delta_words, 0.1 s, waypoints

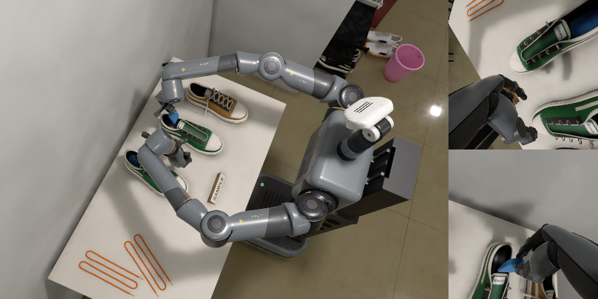R -75 1274 625, 31 94 -14, -61 31 73, 0, tips 16 34 124, 24 56 125, 6 45 64, -14 43 56. L -10 1281 457, 46 64 61, -7 -66 75, 37, tips 17 -10 123, 27 -83 125, 6 -44 75, -13 -41 66. Base. Camera 1452, 10 93 34, 99 -11 0

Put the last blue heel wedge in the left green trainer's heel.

R right 1 down 51 near 1 tipaway 0t503511497i499490496m500500501r500500500 L away 1 ccw 1 tipright 1 open 1t500501500i500500500m500500499r500500500 B500500500
